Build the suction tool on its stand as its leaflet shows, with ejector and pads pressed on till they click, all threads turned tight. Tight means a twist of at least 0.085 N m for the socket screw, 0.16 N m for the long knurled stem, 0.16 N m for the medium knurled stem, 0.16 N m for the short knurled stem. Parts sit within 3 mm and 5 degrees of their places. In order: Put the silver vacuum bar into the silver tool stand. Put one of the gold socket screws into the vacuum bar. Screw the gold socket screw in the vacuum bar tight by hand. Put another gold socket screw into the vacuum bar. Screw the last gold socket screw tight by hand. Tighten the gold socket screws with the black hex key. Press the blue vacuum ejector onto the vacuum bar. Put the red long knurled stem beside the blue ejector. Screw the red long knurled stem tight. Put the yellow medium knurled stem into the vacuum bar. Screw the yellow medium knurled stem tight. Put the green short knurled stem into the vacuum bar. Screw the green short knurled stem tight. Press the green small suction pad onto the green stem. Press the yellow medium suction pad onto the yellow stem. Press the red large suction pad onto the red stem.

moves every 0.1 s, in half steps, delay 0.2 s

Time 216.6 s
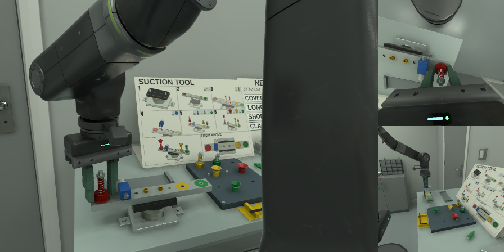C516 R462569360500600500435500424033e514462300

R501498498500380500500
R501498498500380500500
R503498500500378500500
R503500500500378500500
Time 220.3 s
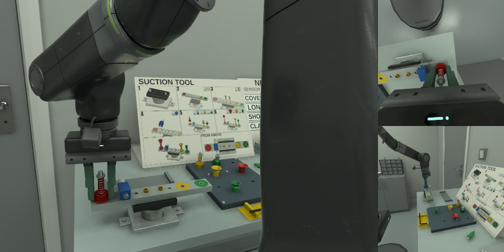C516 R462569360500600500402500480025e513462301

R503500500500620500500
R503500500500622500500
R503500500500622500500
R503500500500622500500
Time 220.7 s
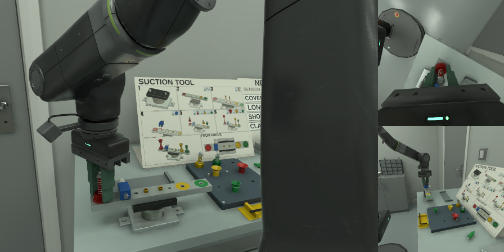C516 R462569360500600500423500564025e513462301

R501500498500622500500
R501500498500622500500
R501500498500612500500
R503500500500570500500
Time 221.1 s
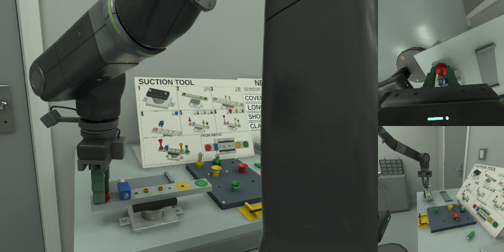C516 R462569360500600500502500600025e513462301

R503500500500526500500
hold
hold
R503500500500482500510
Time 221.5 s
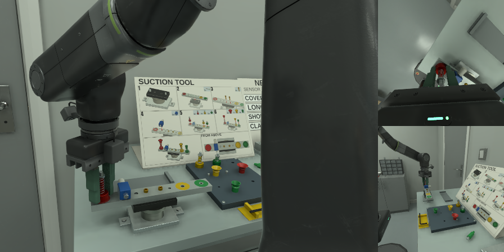C516 R462569360500600500544500590025e514462300

R503500500500460500508
R503500500500434500500
R500498500500416500500
R500498500500402500500
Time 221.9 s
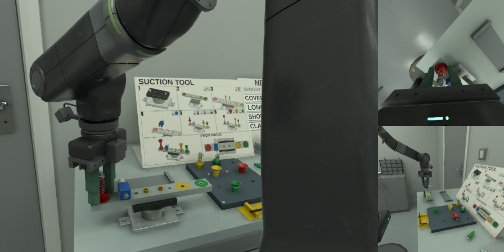C516 R462570360500600500525500597035e514462301

R500498500500392500500
R503500500500388500500
R503500500500388500500
R501498498500388500500
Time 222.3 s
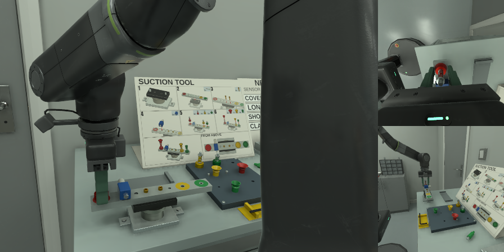C516 R462569360500600500453500588033e513462301

R500498500500388500500
R500498500500388500500
R501500498500388500500
R501498498500388500500
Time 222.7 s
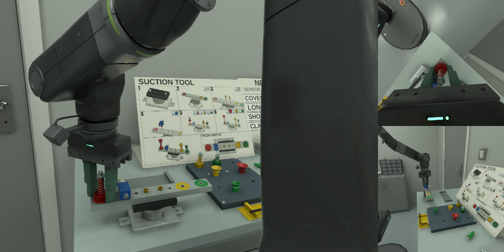C516 R462569360500600500403500525033e513462301

R501498498500388500500
R500498500500388500500
R501500498500390500500
R501500498500390500500
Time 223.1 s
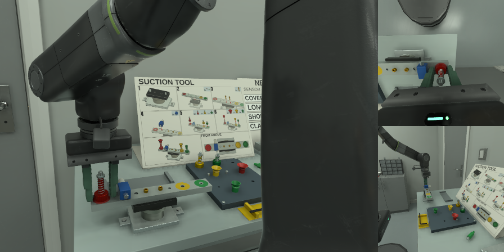C516 R462569360500600500416500445033e513462300

R501498498500388500500
R501498498500388500500
R503500500500388500500
R503500500500388500500
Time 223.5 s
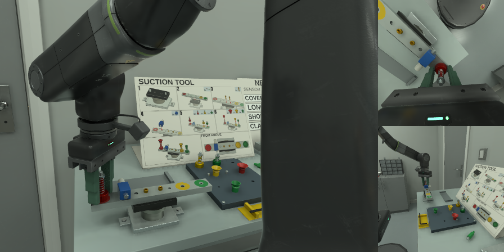C516 R461569360500600500484500401033e513462300

R501498498500396500500
R501498498500434500500
hold
R503500500500496500500
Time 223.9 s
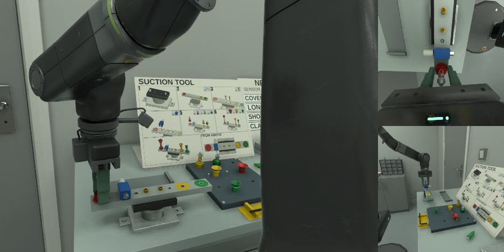C516 R462569360500600500557500418033e513462301

hold
hold
R501498498500520500467
R501498498500542500500
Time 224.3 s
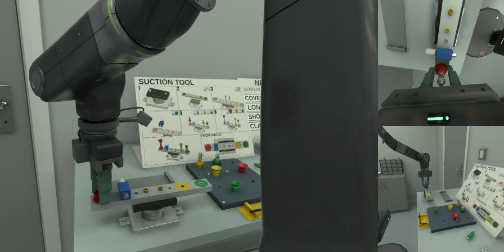C516 R462570360500600500561500420033e513462301

R501498498500564500500
R501500498500584500500
R500500500500598500500
R502500501500606500500
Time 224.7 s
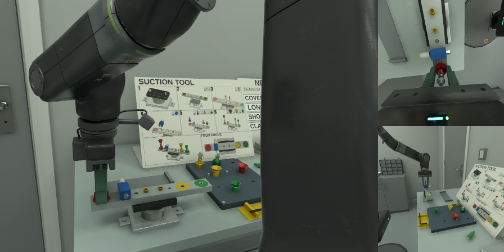C516 R462569360500600500529500404026e513462301

R502500501500610500500
R502500501500610500500
R502500501501610498500
R502500501501610498500
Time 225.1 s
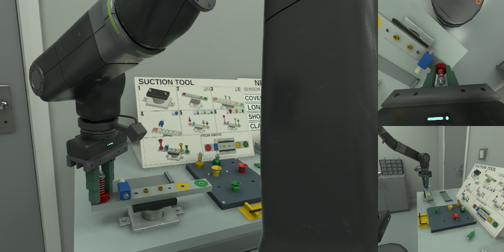C516 R462569360500600500452500412025e513462301

R503500500500610500500
R503500500500610500500
R503500500500610500500
R503500500500612500500
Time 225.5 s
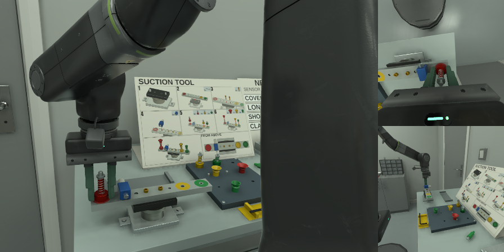C516 R462570360500600500404500474025e513462301

R503500500500612500500
R503500500500612500500
R503498500500614500500
R501498498500614500500
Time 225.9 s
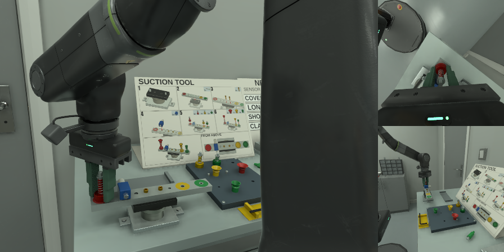C516 R462570360500600500414500551026e513462301

R501498498500614500500
R501500498500606500500
R501500498500568500500
hold
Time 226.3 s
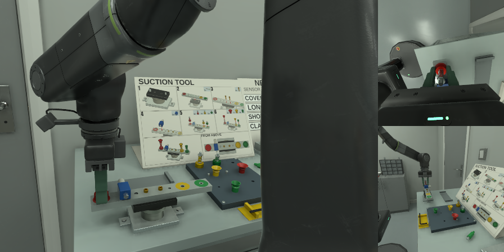C516 R462570360500600500478500597026e513462301

R501500498500506500500
hold
R503500500500504500500
R503500500500512500500
R503500500500520500500
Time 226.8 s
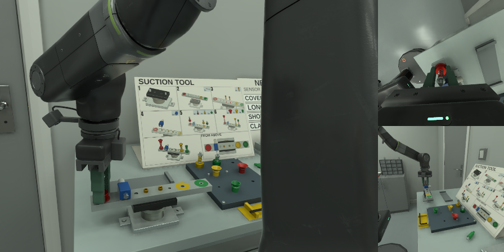C516 R462570360500600500497500600025e513462301

R501500498500522500500
R500500500500522500500
R500498500500516500500
hold
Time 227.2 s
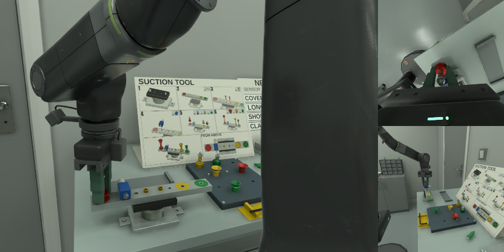C516 R462570360500600500507500600026e513462301

hold
R500500500502504501510
R500500500502504501508
R500498500500502500500
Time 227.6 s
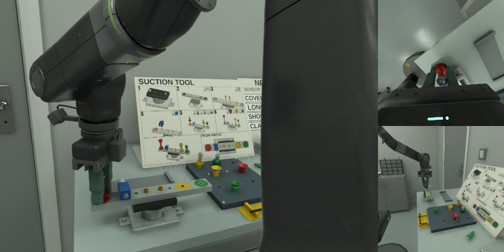C516 R462570360500600500513500599025e513462301

hold
hold
hold
hold
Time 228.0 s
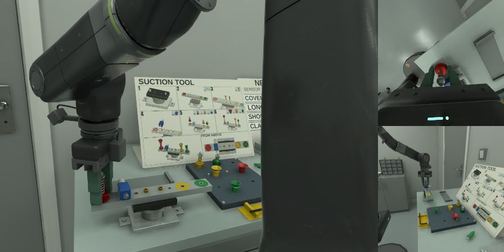C516 R462570360500600500513500599033e513462301

hold
R503470500500500500509
R503438500
R503422497
R504426501500496500500
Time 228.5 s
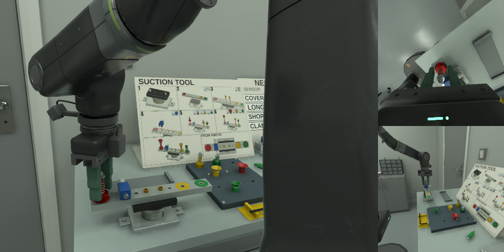C516 R462565360500600500514500599033e514461300

R516438522500472500500
R533456544500444500500
R550476570500422500500
R564494588500410500500
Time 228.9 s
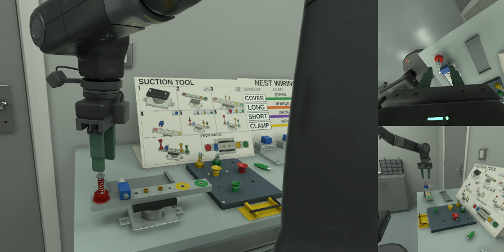C516 R464551363500600500500500600042e520459296

R571508598500404500500
R572514597500400500500
R571518596501400498500
R571522596501400498500
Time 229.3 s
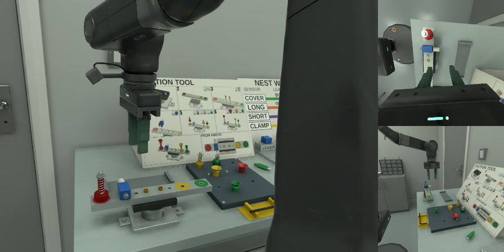C516 R478550381499600500438500578042e520461304

R569526597501402498500
R569528594501402498500
R568530593503400500500
R568532593502400501500
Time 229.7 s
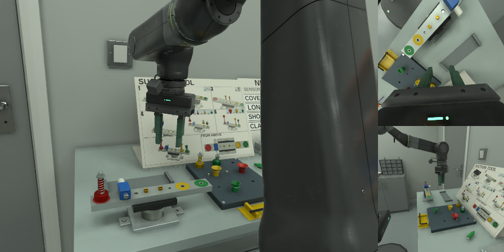C516 R493555402500600500401500517042e520465317

R566536592500402500500
R563538586501406498500
R550536567501422498500
R534530546503444500500
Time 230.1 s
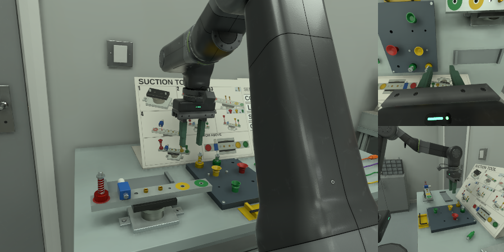C516 R507563422500600499415499447042e521473334

R517516523503470500500
R506504505
hold
R500498497500500500500
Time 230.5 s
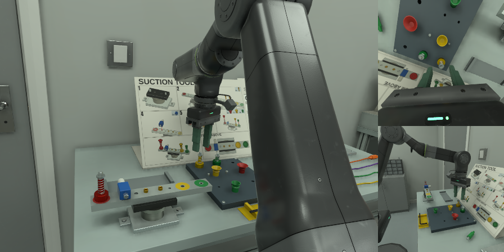C516 R514568431500600500438500421042e523479343

hold
hold
hold
hold
R498498496
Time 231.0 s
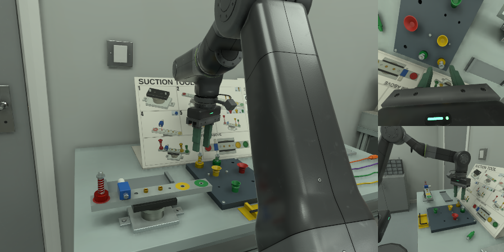C516 R514568430500600500438500421042e523479343

hold
R497498497
R498498499
hold
hold
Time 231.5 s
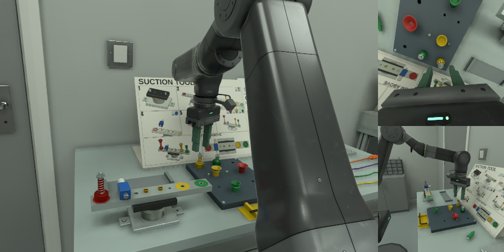C516 R513568430500600500438500421042e523479343

R501518498
R501538498
R501548498
R500548497
R500544497
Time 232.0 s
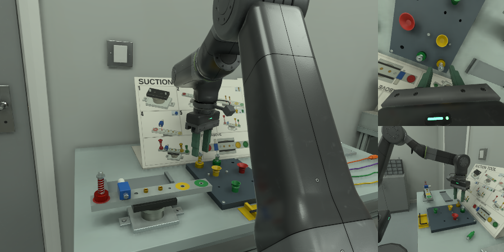C516 R513574430500600500438500421042e522480344

R500534497
R501518498
hold
hold
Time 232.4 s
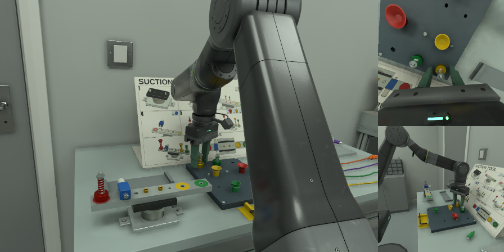C516 R513582430500600500438500421042e521482347

hold
R500498497500500500460
R500498497500500500460
R500498497500500500460
R501498498500500500466
hold
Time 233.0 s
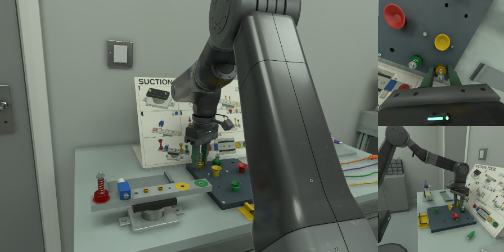C516 R514583430500600500438500421026e521482348

hold
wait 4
R498480499
R498462496500496500500
R497454485501474498500
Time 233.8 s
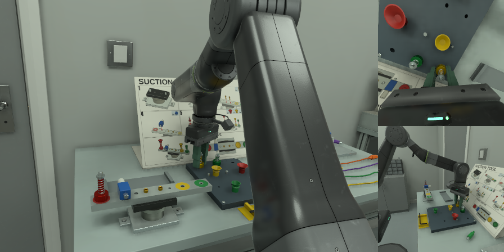C516 R514583430500600500438500421025e521483348

R495458472500446500500
R490460454500424500500
R487464439500410500500
R485468429500404500500
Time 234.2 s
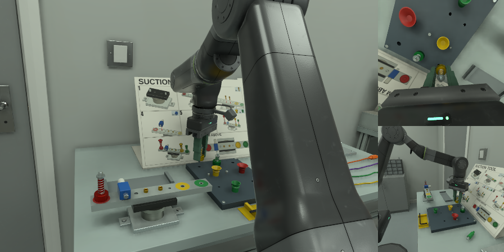C516 R513574428500600500455500411025e522479343

R485472426500402500500
R485476426500400500500
R485480426500400500500
R486482424498402499500
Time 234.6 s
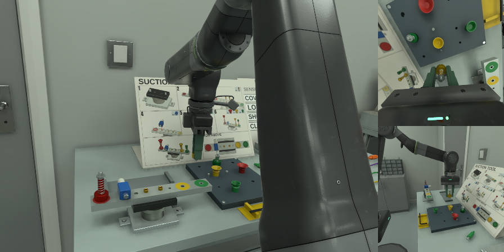C516 R510568414500600500522500403025e523470330

R485484423498402499500
R485486423499402502500
R485488423499402502500
R486492424500404500500
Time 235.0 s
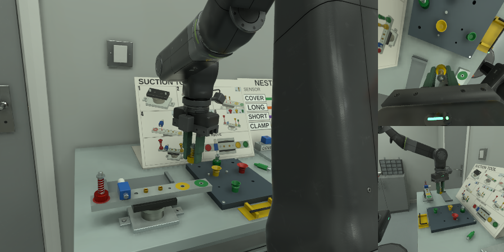C516 R506564398501600500582500443025e525464317

R485496429500408500500
R487502444500426500500
R493508462498448499500
R499506480497472500500
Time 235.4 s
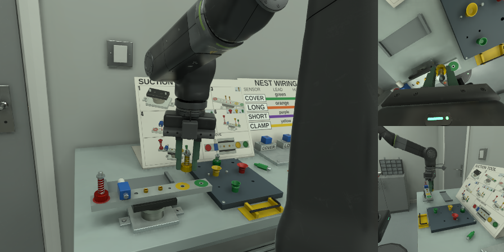C516 R502563382500600501599500510025e527460304

hold
R501500498
hold
hold
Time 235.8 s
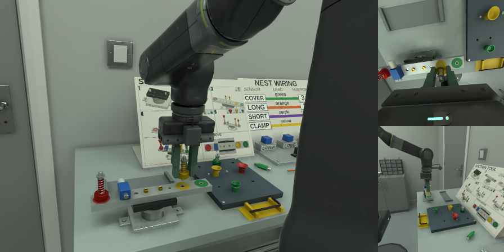C516 R501564377500600500594500534025e528459302

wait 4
R501508498
R501518498
R500522500
R500518500
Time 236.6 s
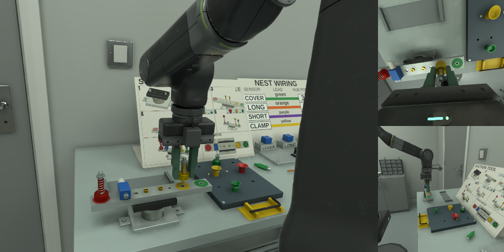C516 R502565377500600499594500534025e528459302

R501510498
hold
R500498500503500500500
hold
